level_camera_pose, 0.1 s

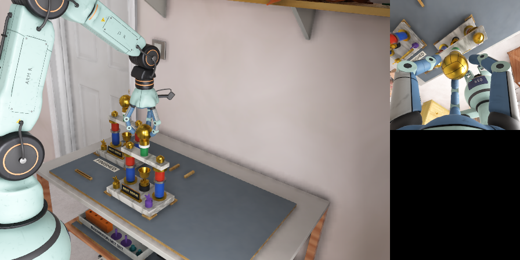R -142 475 1047, 0 100 2, -19 2 -98, 61, tips 0 -38 146, 33 20 146, -34 19 146. Base. Camera 754, 3 41 91, 100 -6 0
R464619512500600502481502402061t500500500i500500500m500500500 B500500500

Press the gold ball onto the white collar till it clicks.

R464616512500600502481502402064t500498501i501501501m499501501
